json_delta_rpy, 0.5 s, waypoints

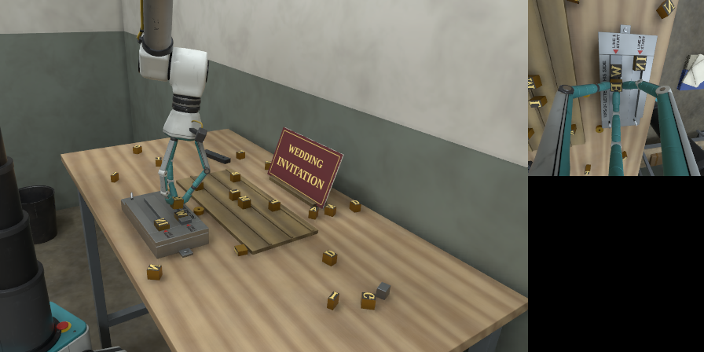R 173 -475 77, -15 6 -99, -59 80 13, 17, tips 0 -18 199, 16 10 199, -7 4 196. Base. Camera -489 -1112 529, 78 48 -40, 53 -85 3

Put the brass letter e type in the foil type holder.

{"arm": {"position": {"x": -0.6, "y": -0.7, "z": -13.9}, "rotation": {"roll": -0.5, "pitch": -0.6, "yaw": -1.2}, "grip": 0.01, "thumb": {"thumb_x": 0.0, "thumb_y": 7.7, "thumb_z": -2.2}, "index": {"index_x": -7.0, "index_y": -10.1, "index_z": -3.2}, "middle": {"middle_x": 0.6, "middle_y": -0.3, "middle_z": -0.3}}}
